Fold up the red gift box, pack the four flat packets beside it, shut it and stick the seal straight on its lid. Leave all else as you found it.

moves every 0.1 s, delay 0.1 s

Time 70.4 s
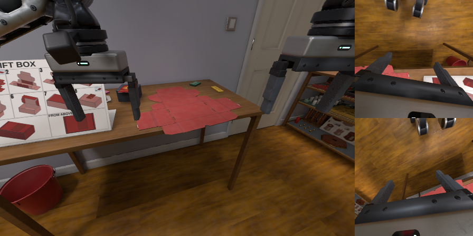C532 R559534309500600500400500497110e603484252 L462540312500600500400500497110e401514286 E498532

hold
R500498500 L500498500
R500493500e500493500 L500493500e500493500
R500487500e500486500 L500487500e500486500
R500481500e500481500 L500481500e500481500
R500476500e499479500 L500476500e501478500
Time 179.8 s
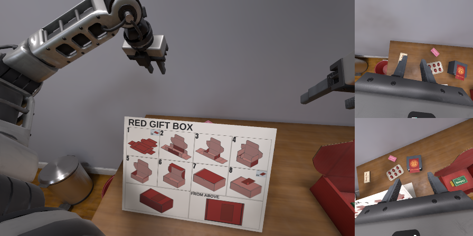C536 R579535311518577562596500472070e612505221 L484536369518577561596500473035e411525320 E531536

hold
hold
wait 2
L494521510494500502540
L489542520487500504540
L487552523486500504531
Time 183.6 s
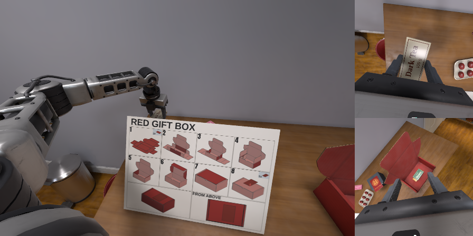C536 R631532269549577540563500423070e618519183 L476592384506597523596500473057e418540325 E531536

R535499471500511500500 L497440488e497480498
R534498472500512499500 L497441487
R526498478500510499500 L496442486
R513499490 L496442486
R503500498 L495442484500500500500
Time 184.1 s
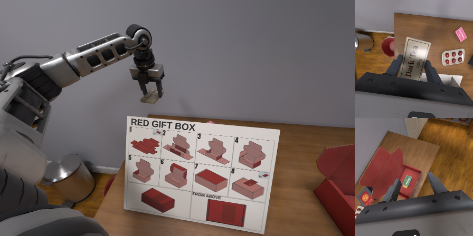C536 R648532255556577531548500412070e616524175 L474560377506597523596500473057e415530324 E531536

L494442482
L495456485500500499500
L497479493
L499496500500500500500
hold
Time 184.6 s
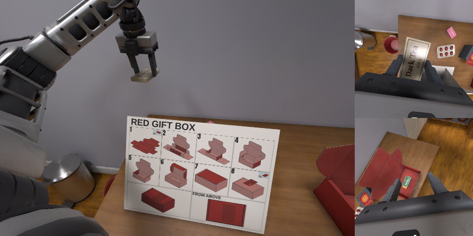C536 R648532255556577531547500412070e616524175 L471539371507597523596499473057e416523324 E531536

L501500500
hold
hold
B500500505
B500500512
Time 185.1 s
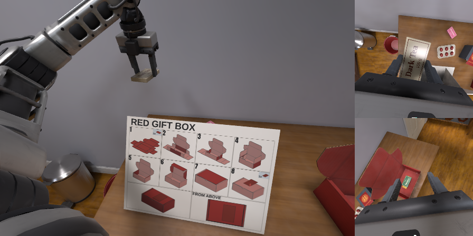C536 R648532255556577531548500412070e616524175 L472539371507597523596500473057e417523324 E531536

B499500521
L499500500 B499500530
B499500539
R500500501 L499500500 B499500547
L499500500 B499500554
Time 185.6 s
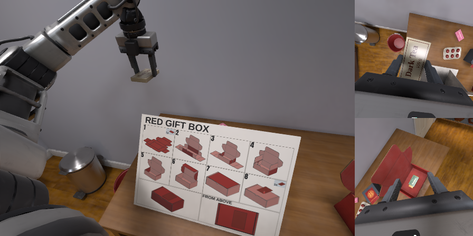C536 R648532255556577531548500412070e615524173 L471539371507597523596500473057e418523325 E531536

R499500501 B499500560
B498500566
B498500571
B498500575
L499500500 B499500578
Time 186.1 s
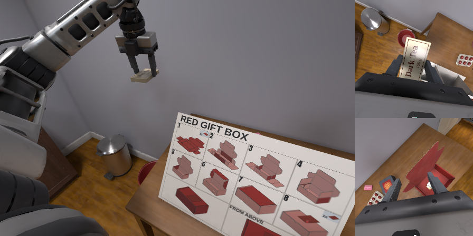C536 R648532256556577530547500412070e615524172 L471539371507597523596500473057e419523326 E531536

B498500581
R500499501 B498500582
B498499582
B498499581
B498500580
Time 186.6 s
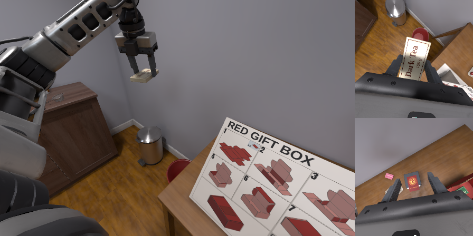C536 R648532256556577530547500412070e615524172 L471539371507597523596500473057e419523326 E531536

B498500578
B499500574
R500500499 B499500569
B499500563
R500500499 B498500558
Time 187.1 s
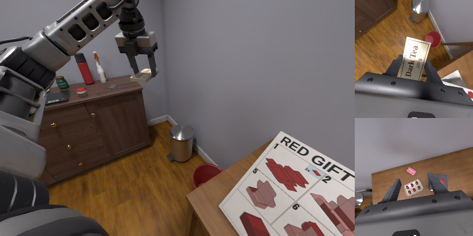C536 R648532256556577530547500412070e615524173 L471539371507597523596500473057e419523325 E531536

B498500551
L501499500 B499500543
B500500535
B500500527
R500500499 L501500499 B499500518
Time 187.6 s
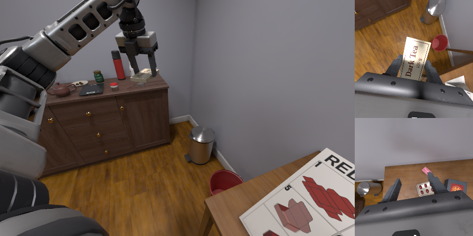C536 R648532256556577530547500412070e616524174 L471539371507597523596500473057e417523324 E531536

R500500498 B499500509
L501499500
R501500499
L501500500
hold
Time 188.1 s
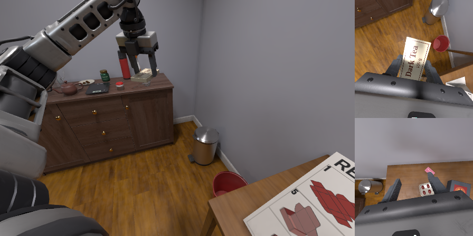C536 R648532255556577530548500412070e616524175 L471539371507597523596500473057e416523323 E531536

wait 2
E497499
E479499
E450499
E416498
E389497
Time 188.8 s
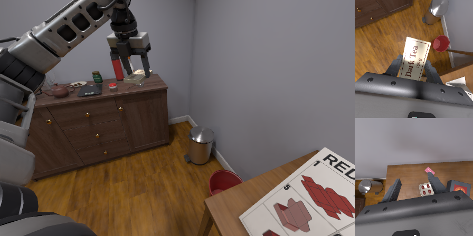C536 R645532267554577535554500416070e620524184 L461539368505597523598500480057e410523317 E527535

E376497
E380497
E401498
E436498
hold
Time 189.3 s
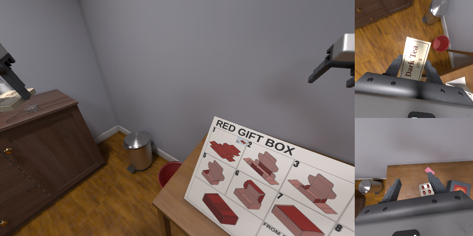C535 R597532343525577559592500461070e623525261 L388540322491597522592500539057e375523251 E492535

hold
hold
hold
hold
hold
R512519505498494500500
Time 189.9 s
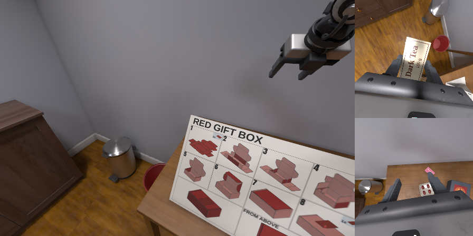C534 R584532354518577562596500472070e618525275 L378540309488597521587500549057e373523237 E486534

R525538511496487500500
R532547513496484500500
R531546513496484500500
R529545512496485500500
R529545512496485500500
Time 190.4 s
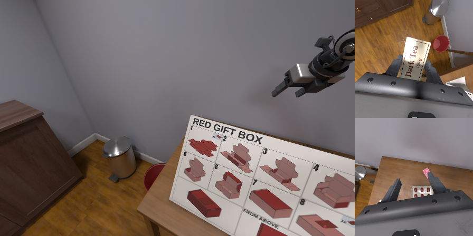C534 R597553359504581558600499496070e623533266 L378540309488597521587500549057e373523237 E486534

R530545512496485500500
R531545512496485500500
R530545512496484500500
R528546511496485500500
R520549508497490499500
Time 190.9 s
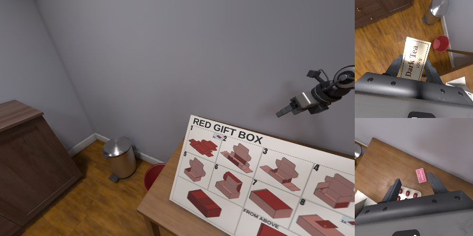C534 R613577366487585550597500524070e623535265 L378540309488597521587500549057e373523237 E486534

R510552504499495499500
R503555501
R501553500
R500533500
R500511499500500500500
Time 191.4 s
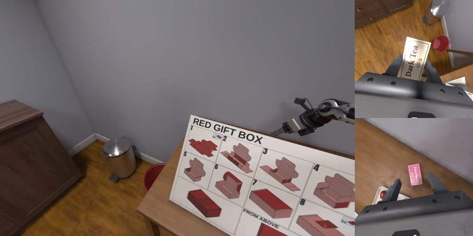C534 R618605367485587548595500531070e620536272 L378540309488597521587500549057e373523237 E486534

R499500499
hold
hold
hold
R499518499500501500500
R499535499500502500500
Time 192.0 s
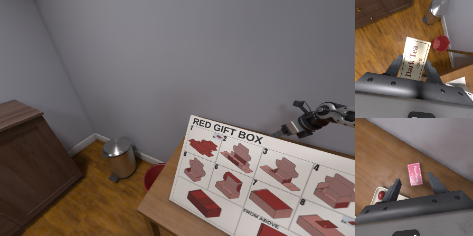C534 R618606367485587548595500531070e620537272 L378540309488597521587500549057e373523237 E486534

R499539502
R498530505
R498517504
R500505502500500500461
hold
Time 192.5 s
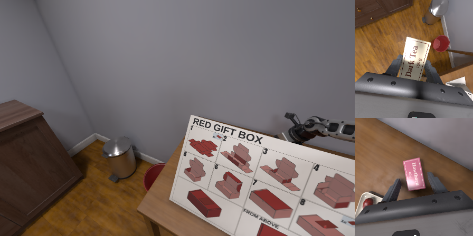C534 R617621368485587548596500529070e617540279 L378540309488597521587500549057e373523237 E486534

hold
hold
R500498500
R500488500
R498476502
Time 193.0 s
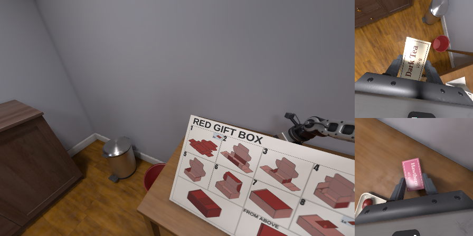C534 R617621369485587548596500529044e617540279 L378540309488597521587500549057e373523237 E486534

R487466511501502498500
R476460520502503495500
R470456523502503494500
R469455519503503495500
R468455514503503496500
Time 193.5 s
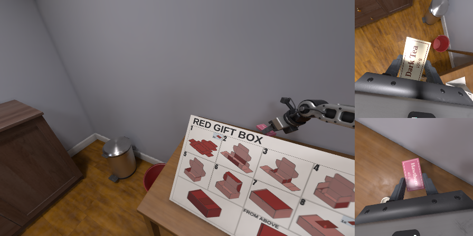C534 R608603375492586550596494526044e617536279 L378540309488597521587500549057e373523237 E486534

R467454510503503496500e494487509
R466453506502503497500
R466453502502503497500
R466455497502503498500
R466455494503504499500
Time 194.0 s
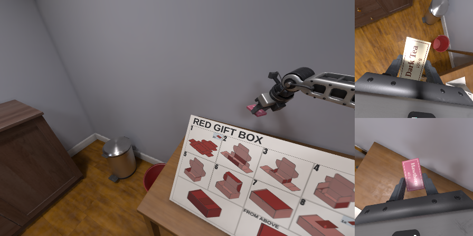C534 R591578380501584554597486520044e615530283 L378540309488597521587500549057e373523237 E486534

R466455491503504499500
R466455488503503500500
R466456485502504501500e493482505
R467457482502504502500
R467457478503505503500
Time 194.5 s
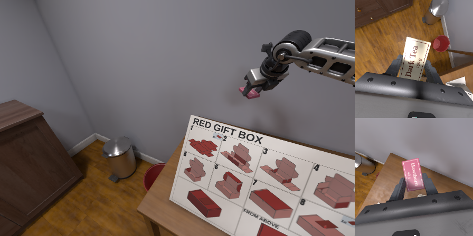C534 R572553375506581559598484512044e611522286 L378540309488597521587500549057e373523237 E486534

R468459474503506505500
R471463469504507509500
R475469467504508512500
R485482478502506509500
hold
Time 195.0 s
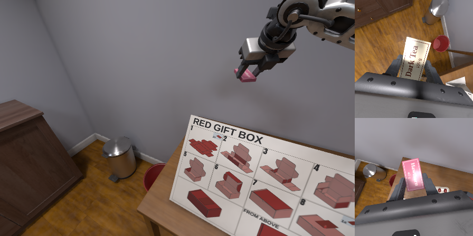C534 R557534362504577563600494501044e610515286 L378540309488597521587500549057e373523237 E486534

hold
hold
hold
hold
R500500500 B498500502
B491500509
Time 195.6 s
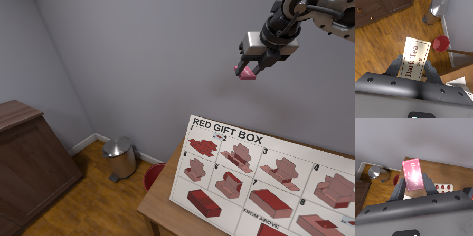C534 R554531358502577564600500497044e609515286 L378540309488597521587500549057e373523237 E486534

B481500519
B471499529
R499498498 B462499538
L500499498 B453498547
B446497554
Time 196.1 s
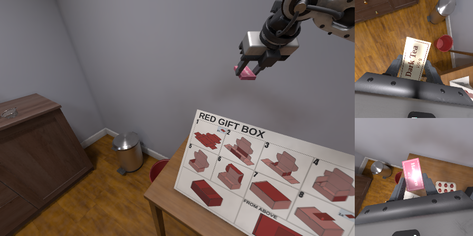C535 R554531358502577564600500497044e609515286 L378540309488597521587500549057e373523236 E486534

R500499499 B441497560
R500499500501499501500 L500499499 B437496564
R500500500 B433496567
B432496569
B432496570
